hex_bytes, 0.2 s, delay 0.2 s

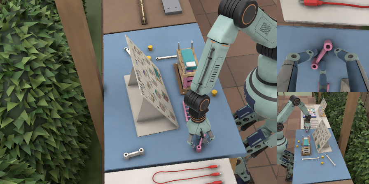R 151 1140 800, 8 100 -3, -92 8 38, 33, tips 0 -25 147, 21 12 147, -21 13 146. Base. Camera 1164, -7 71 70, 100 10 0

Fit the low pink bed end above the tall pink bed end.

800800800800800800DD08008328007D37E48018227F3801800800800
